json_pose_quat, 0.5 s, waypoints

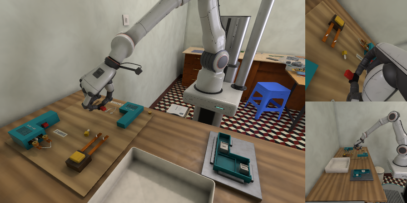R 610 -332 79, -5 -29 -96, 100 -10 -2, 11, tips 25 44 154, 25 87 156, 9 64 89, -14 60 80, -31 60 72. Base. Camera 925 174 433, -71 -48 -51, -57 82 0
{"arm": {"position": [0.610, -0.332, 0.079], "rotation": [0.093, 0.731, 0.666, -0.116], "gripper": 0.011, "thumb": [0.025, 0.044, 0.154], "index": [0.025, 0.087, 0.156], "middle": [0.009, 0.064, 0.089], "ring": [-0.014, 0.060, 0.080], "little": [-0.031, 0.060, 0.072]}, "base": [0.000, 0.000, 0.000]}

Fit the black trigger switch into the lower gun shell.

{"arm": {"position": [0.628, -0.138, 0.092], "rotation": [0.079, 0.704, 0.698, -0.106], "gripper": 0.000, "thumb": [0.026, 0.052, 0.151], "index": [0.026, 0.079, 0.153], "ring": [-0.014, 0.060, 0.079]}}
